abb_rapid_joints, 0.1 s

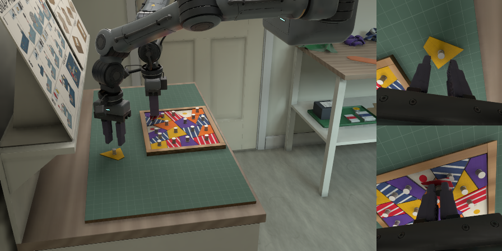R joints 91 11 -112 88 -69 3 -8, 470 -36 918, -2 0 -100, -9 -100 0, 10. L joints 93 8 -124 59 -61 19 25, 603 121 907, 0 0 -100, 87 -49 0, 30. Torso joints 469. Base. Camera 574 1246 1499, -15 -88 -44, -99 17 -1
T_ROB_R: MoveAbsJ [91.4,11.2,-111.9,88.3,-68.8,2.9,-7.6], vmax, fine, tool0;
T_ROB_R: g_MoveTo 10.5;
T_ROB_L: MoveAbsJ [92.5,7.8,-124.5,58.8,-61.1,19.4,25.5], vmax, fine, tool0;
T_ROB_L: g_MoveTo 30.5;
Set_torso [468.9];
Set_base [0.0,0.0,0.0];

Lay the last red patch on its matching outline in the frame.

T_ROB_R: MoveAbsJ [90.5,6.6,-112.5,83.1,-67.7,3.0,-10.3], vmax, fine, tool0;
T_ROB_R: g_MoveTo 0.0;
T_ROB_L: MoveAbsJ [91.0,7.4,-124.2,55.6,-61.3,19.5,22.7], vmax, fine, tool0;
Set_torso [470.6];
